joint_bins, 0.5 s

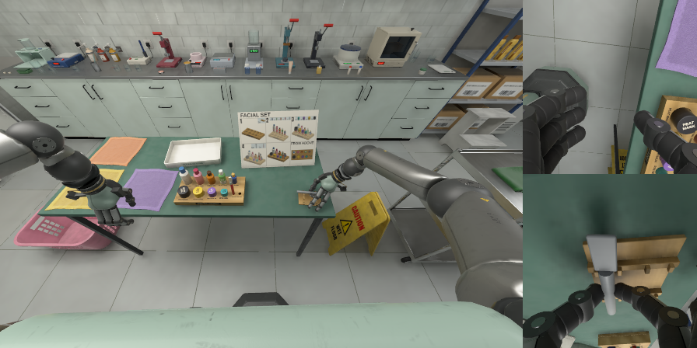R joints 62 42 -83 57 -58 19 -70, 610 -263 27, 7 51 -86, -99 13 -1, 7, tips 0 -14 144, 23 88 140, 0 11 146, -23 88 140. L joints 103 78 -109 110 -83 0 -58, 427 452 204, 0 -1 -100, 100 1 0, 48, tips 0 34 145, 23 -32 146, 0 -32 147, -23 -32 147. Torso joints 842. Base. Camera 132 -1 745, 64 -2 -77, -2 -100 0

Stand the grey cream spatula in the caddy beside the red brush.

134 137 133 145 120 124 136 0 128 128 128 128 122 131 128 128 128 128 122 131 128 128 128 128 128 128 128 97 128 128 128 128 128 128 128 128 128 128 128 128 128 128 128 128
